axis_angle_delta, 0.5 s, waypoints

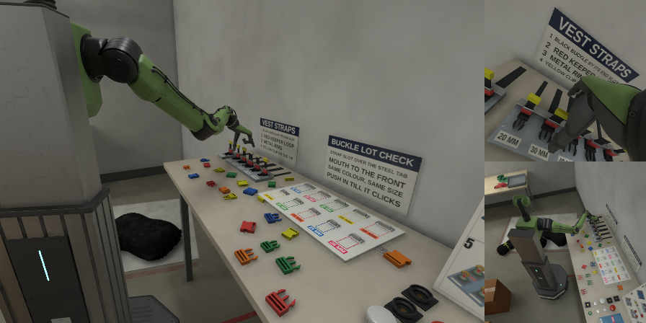R 541 -590 102, 4 -6 -100, 29 -95 7, 71, tips 15 -12 123, 16 106 123, 6 43 75, -10 40 66. Base. Camera -693 -406 439, 94 -13 -32, -14 -99 1

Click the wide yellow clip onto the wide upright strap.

position: 3.8 3.4 3.8; rotation: 0.04 0.25 0.97 9.7; gripper: 4.2; thumb: 0.0 1.9 0.2; index: 0.0 -2.0 0.2; middle: 0.0 0.0 0.1; ring: 0.0 0.0 -0.1
base: 0.0 0.0 0.0
